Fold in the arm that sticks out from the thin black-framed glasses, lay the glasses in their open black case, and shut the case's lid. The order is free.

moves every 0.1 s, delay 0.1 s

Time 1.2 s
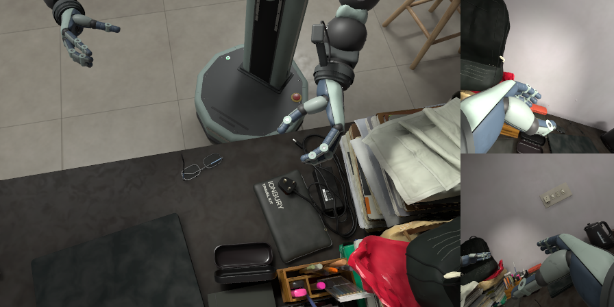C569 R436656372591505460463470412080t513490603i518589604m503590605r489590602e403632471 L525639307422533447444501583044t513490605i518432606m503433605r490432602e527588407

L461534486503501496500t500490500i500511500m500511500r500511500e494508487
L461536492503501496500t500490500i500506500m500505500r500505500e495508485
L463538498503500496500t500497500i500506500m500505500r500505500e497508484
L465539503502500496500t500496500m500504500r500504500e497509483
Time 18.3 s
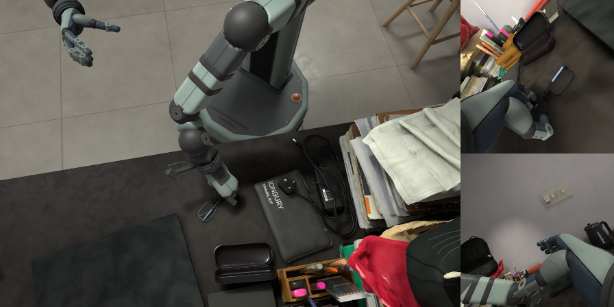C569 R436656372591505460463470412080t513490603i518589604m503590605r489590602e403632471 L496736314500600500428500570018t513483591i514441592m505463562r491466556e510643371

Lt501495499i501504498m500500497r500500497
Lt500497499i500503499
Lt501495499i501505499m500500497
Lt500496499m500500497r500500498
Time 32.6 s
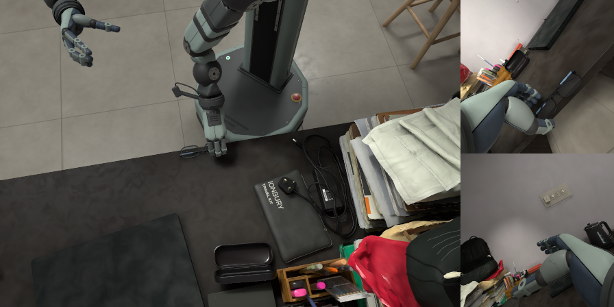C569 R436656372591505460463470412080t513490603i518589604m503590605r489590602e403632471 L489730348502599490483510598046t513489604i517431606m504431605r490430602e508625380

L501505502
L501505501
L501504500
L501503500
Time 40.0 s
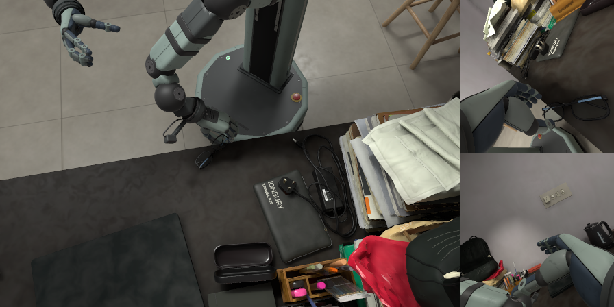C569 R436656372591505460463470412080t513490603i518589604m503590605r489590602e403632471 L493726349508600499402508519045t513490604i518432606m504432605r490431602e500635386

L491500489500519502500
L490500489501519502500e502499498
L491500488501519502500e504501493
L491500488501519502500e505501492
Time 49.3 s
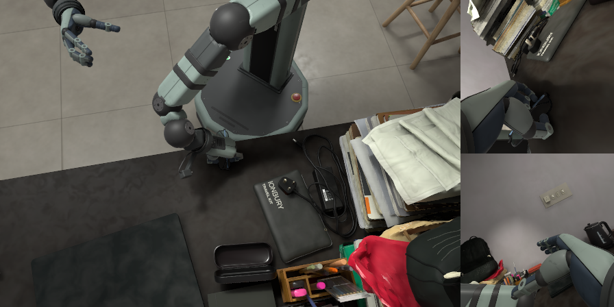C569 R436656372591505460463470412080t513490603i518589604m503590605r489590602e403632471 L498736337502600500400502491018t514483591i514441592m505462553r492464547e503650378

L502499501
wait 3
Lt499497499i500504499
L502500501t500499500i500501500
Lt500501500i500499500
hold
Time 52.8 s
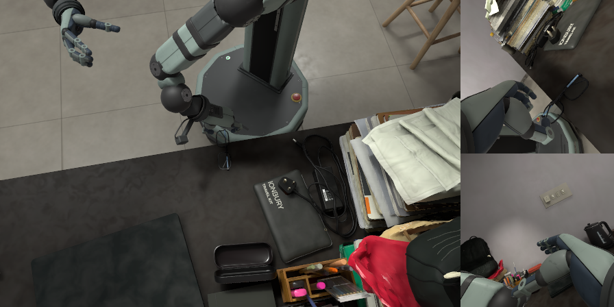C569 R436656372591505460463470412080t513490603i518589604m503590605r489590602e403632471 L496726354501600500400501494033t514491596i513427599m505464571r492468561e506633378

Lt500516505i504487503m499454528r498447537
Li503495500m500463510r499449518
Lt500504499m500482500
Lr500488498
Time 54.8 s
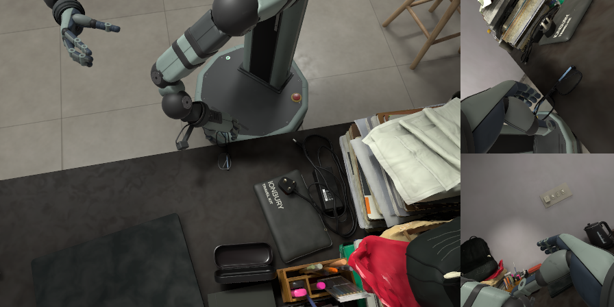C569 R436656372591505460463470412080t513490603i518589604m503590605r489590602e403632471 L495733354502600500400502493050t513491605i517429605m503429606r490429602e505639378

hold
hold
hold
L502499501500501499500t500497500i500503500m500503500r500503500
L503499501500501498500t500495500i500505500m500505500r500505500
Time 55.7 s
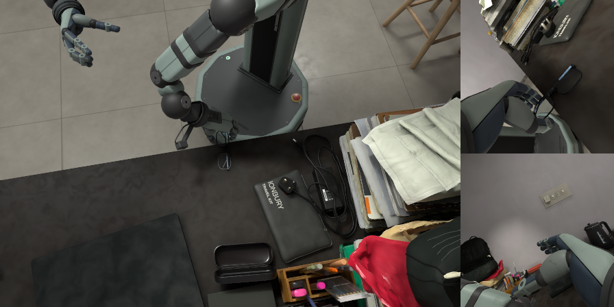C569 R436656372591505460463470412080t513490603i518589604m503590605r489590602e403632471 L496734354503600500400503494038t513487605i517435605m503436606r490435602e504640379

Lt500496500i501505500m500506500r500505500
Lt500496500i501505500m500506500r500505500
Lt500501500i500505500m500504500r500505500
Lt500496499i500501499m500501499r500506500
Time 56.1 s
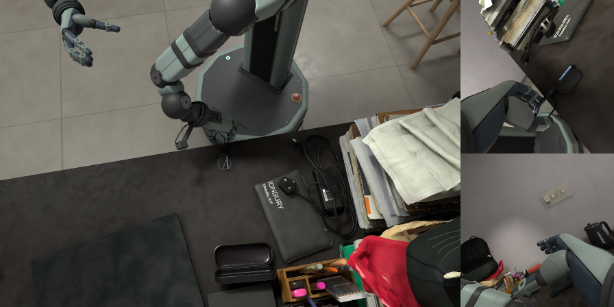C569 R436656372591505460463470412080t513490603i518589604m503590605r489590602e403632471 L496734354503600500400504494031t513485605i518441606m503442606r490442602e504640378

Lt500491498i500502499m500501498
Lt501485497i500504499m500502499
Lt501488498
Li499507499m500505499
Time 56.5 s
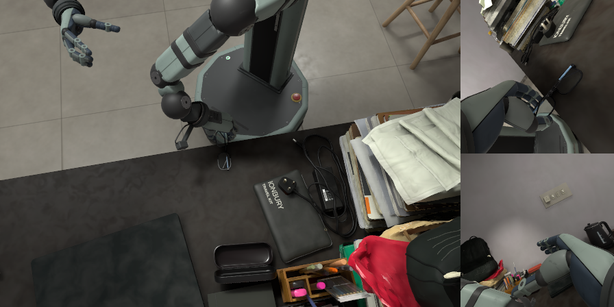C569 R436656372591505460463470412080t513490603i518589604m503590605r489590602e403632471 L496734354503600500400503494024t513479604i518442605m503442605r490446602e504640378

Lt500491499i500506499m500505499r500502499
Lt500495499i500505499m500504499
Lt500496499m500504499
Lt500496499i500504500m500503500
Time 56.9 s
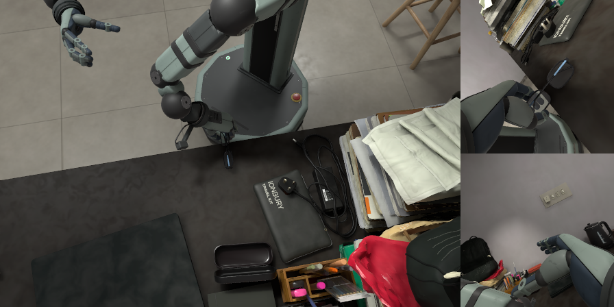C569 R436656372591505460463470412080t513490603i518589604m503590605r489590602e403632471 L496734354503600500400503494010t514471602i518448604m503447604r490447601e504640378

hold
Lt499506502i500497501m500499501r500501501
Li500496501m500498501
L501499500t500502501i500499500m500500501
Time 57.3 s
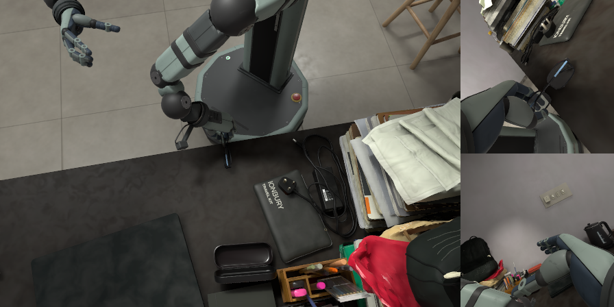C569 R436656372591505460463470412080t513490603i518589604m503590605r489590602e403632471 L496734354503600500400503494012t513473603i518448605m503449605r490448602e504640378

L501498500t500501501i500500501m500500501
L500496500
L500496501t500502501i500499501
L500495500t500499500i500501499m500500499
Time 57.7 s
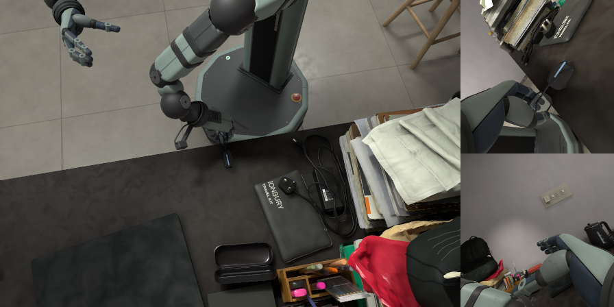C569 R436656372591505460463470412080t513490603i518589604m503590605r489590602e403632471 L495733354504600500400504494013t513474604i518448606m503449606r490448602e504640379

L501495499t500494499i500504499m500502499
L501495497
L501496497
L501496497t500499500
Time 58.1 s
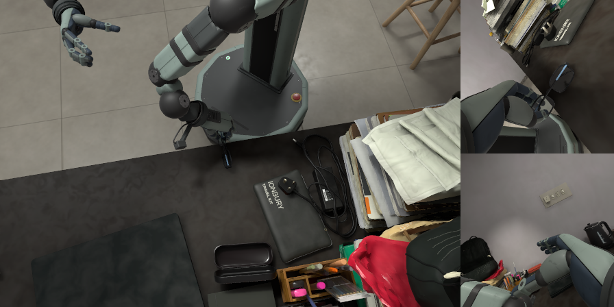C569 R436656372591505460463470412080t513490603i518589604m503590605r489590602e403632471 L495731353503600500400503494006t513469604i518451605m503450605r490448602e504639379

L502497497t500501500i500499500m500499500
L502497498
L502498499t500502500
Li500499500
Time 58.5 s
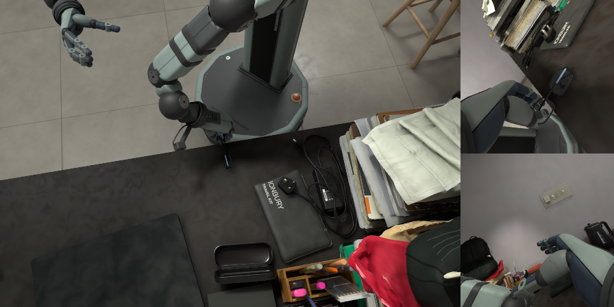C569 R436656372591505460463470412080t513490603i518589604m503590605r489590602e403632471 L495730352503600500400503494007t513470604i518450605m503450605r490448602e504638379

hold
hold
Lt500502501i500499501m500499501
hold
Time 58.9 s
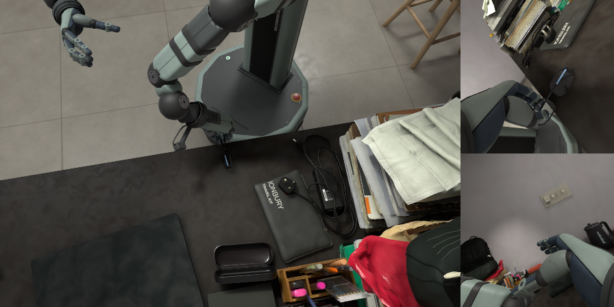C569 R436656372591505460463470412080t513490603i518589604m503590605r489590602e403632471 L495730352503600500400503494009t513471604i518449605m503449605r490448602e504638379

Lm500499500
hold
hold
hold
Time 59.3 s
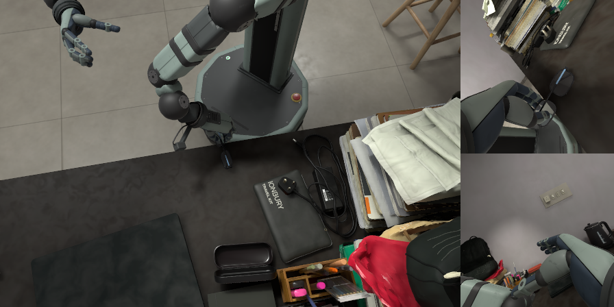C569 R436656372591505460463470412080t513490603i518589604m503590605r489590602e403632471 L495730352504600500400504494012t512473605i518448606m503448605r490448602e504638379

hold
Lt500497500i500504499m500502500r500503500
Lt500494500i500507500m500504501r500505500
Lm500504500r500506500
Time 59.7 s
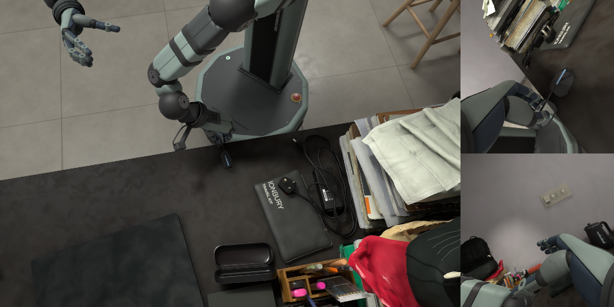C569 R436656372591505460463470412080t513490603i518589604m503590605r489590602e403632471 L495730352504600500400504494008t513471605i518451606m503450605r490451603e504638379

Lt500494500i500506500m500505500r500506500
Lt500500499i500501499m500506500r500506499
Lt500500499m500505500r500500499
Lt501492498i499506498m500500499r500502499
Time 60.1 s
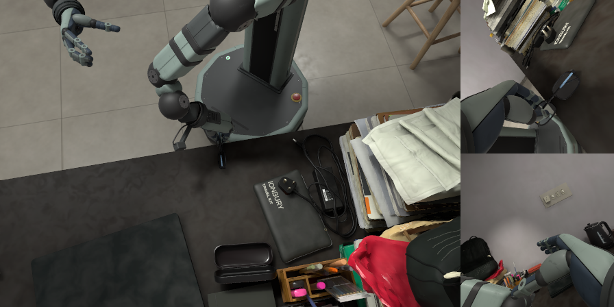C569 R436656372591505460463470412080t513490603i518589604m503590605r489590602e403632471 L495730352503600500400503494004t512471605i518454606m503455606r490455603e504638379

Lt501487497i499507499m500499499r500501500
Lt501487497i500507499m500500499r500501500
Li500508497r500502499
L502499500r500503499
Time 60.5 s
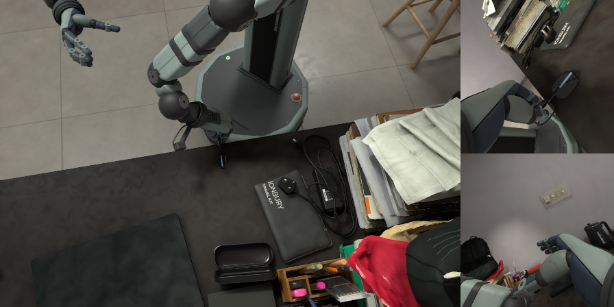C569 R436656372591505460463470412080t513490603i518589604m503590605r489590602e403632471 L495730352503600500400503494002t512469605i518453607m503455605r489455603e504638379

L502498500i499508497
Li499506498
hold
hold
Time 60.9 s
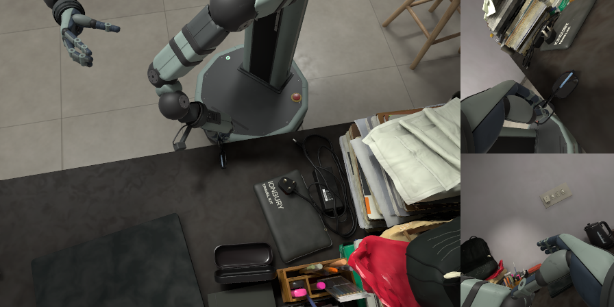C569 R436656372591505460463470412080t513490603i518589604m503590605r489590602e403632471 L495730352504600500400504494001t513469605i518455606m503455605r489456603e504638379

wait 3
L503495497500502500500t500488496r501503499
L504490491500505500500
L506488483500510500500
L508490477500515500500
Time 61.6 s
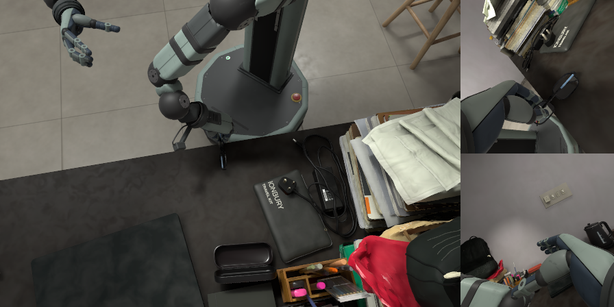C569 R436656372591505460463470412080t513490603i518589604m503590605r489590602e403632471 L496727349504600500400504499001t512469605i518455606m503455605r490456603e504635380

L509491475501517500500
L508492477501516500500
L506494483500512500500
L505496490500507500500
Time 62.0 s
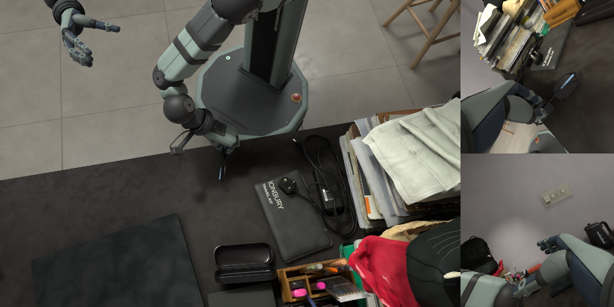C569 R436656372591505460463470412080t513490603i518589604m503590605r489590602e403632471 L498724339504600500402504521001t512469605i518455606m503455605r490456603e506632379

L503498496500503501500
hold
hold
hold
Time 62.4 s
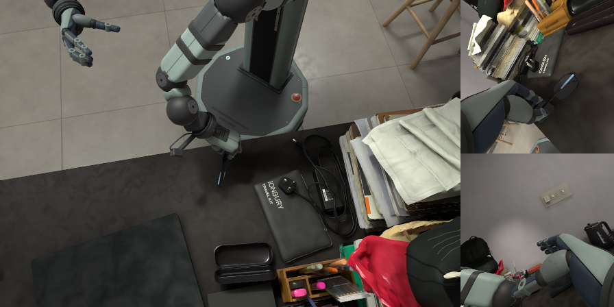C569 R436656372591505460463470412080t513490603i518589604m503590605r489590602e403632471 L499723337503600500403503525001t512469605i518455606m503455605r490456603e507631379

L503499496500504500500
L504498491500508500500
L506498484500513500500t501489496r500504498
L508497479500516500500
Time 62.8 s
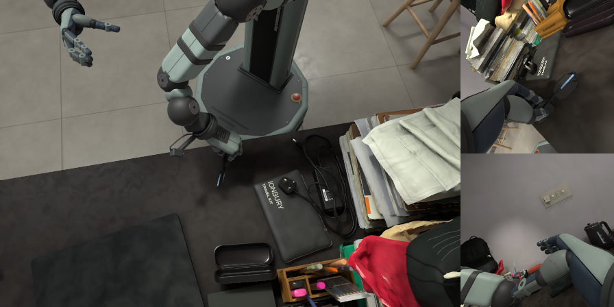C569 R436656372591505460463470412080t513490603i518589604m503590605r489590602e403632471 L500723335503600500405503532001t512469605i518455606m503455605r490456603e507630378

L509497476501518500500
L509497475501519500500
L509497474500520501500
L509497474500520501500
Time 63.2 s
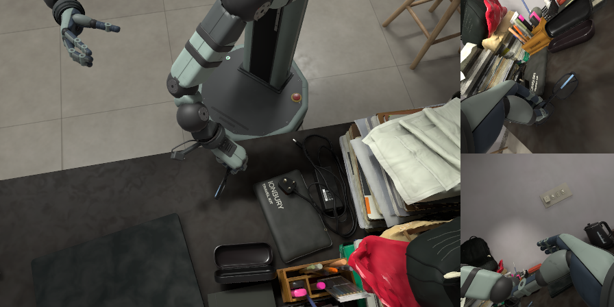C569 R436656372591505460463470412080t513490603i518589604m503590605r489590602e403632471 L503722325504600500417503556001t512469605i518455606m503456605r489457602e511626376

L509496475500520501500
L509496474500520500500
L508497474500520500500
L508497474500520500500
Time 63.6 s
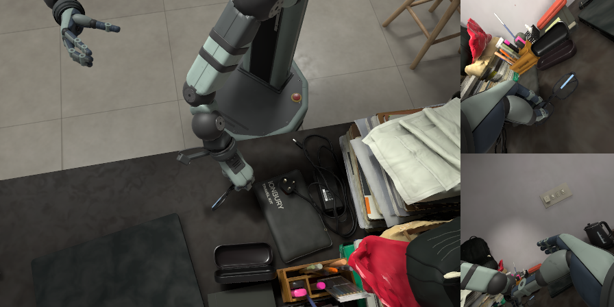C569 R436656372591505460463470412080t513490603i518589604m503590605r489590602e403632471 L506721314503600500437502577001t512469605i518455606m503456605r489457602e516623373

L509496475501520501500
L509497475501520501500
L509497474500520501500
L509497474500520500500
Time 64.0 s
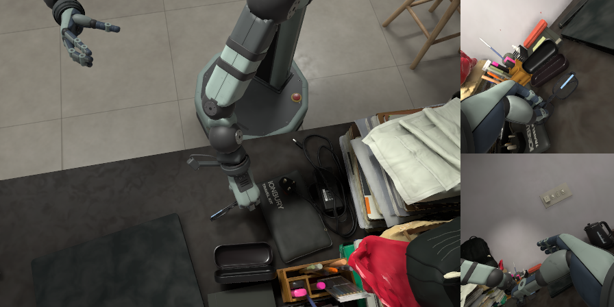C569 R436656372591505460463470412080t513490603i518589604m503590605r489590602e403632471 L509720303502600500461501592001t512469605i518455606m503456605r489457602e523622369

L509497473500519500500
L509497471500518501500
L510499468500515501500
L511500467500511500500
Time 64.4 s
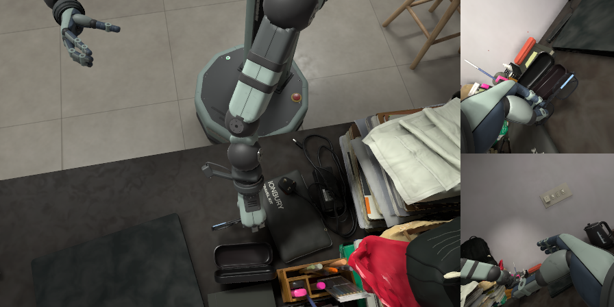C569 R436656372591505460463470412080t513490603i518589604m503590605r489590602e403632471 L512719291502600500487500599001t512469605i518455606m503456605r489457602e530624363

L510502471
L508501477
L504500488500500501500
hold
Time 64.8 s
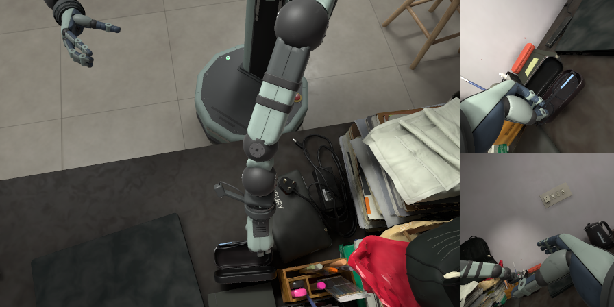C569 R436656372591505460463471412080t513490603i518589604m503590605r489590602e403632471 L515720279502600500494500600001t512469605i518455606m503456605r489457602e533630359

hold
L500499501
hold
L500504500500500499500
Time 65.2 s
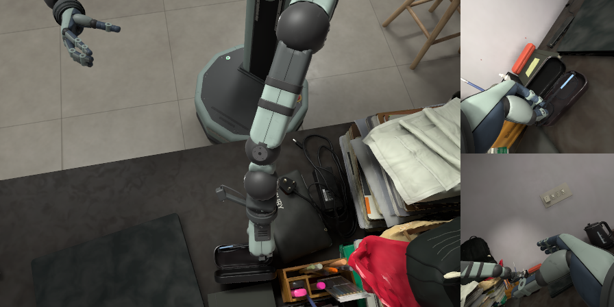C569 R436656372591505460463470412080t513490603i518589604m503590605r489590602e403632471 L515720279502600500494500600001t512469605i518455606m503456605r489457602e533630359

L500510499500500498500
L501513498500500497500
L501511499
L501508500
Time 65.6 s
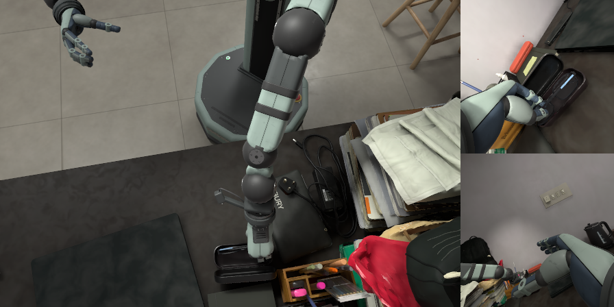C569 R436656372591505460463471412080t513490603i518589604m503590605r489590602e403632471 L515724278504600500494500600001t512469605i518455606m503456605r489457602e532634359

L501506501
L501505501
hold
hold
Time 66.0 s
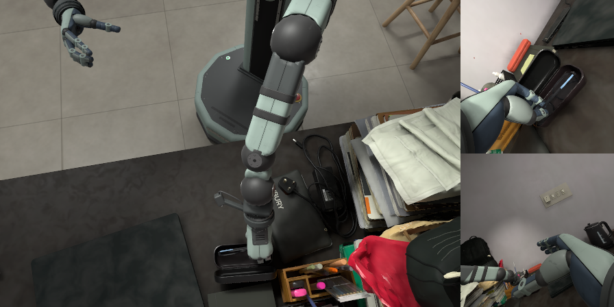C569 R436656372591505460463470412080t513490603i518589604m503590605r489590602e403632471 L515727278505600500494500600001t512469605i518455606m503456605r489457602e532637358

hold
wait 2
L499499502
hold
hold
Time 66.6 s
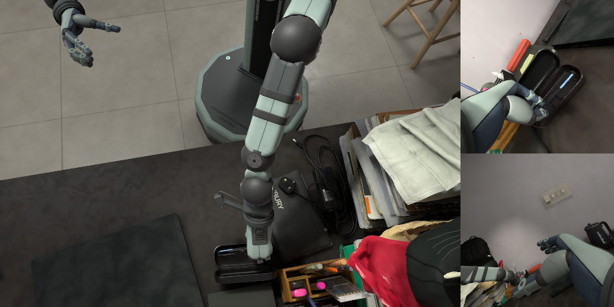C569 R436656372591505460463470412080t513490603i518589604m503590605r489590602e403632471 L515727278505600500494500600001t512469605i518455606m503456605r489457602e532637358

L501499501
hold
Lt501492498i499505499
Lt500497500i500502500r500501500
L501500500t500501500i500500499m500499500r500499500
L501499499i500500499
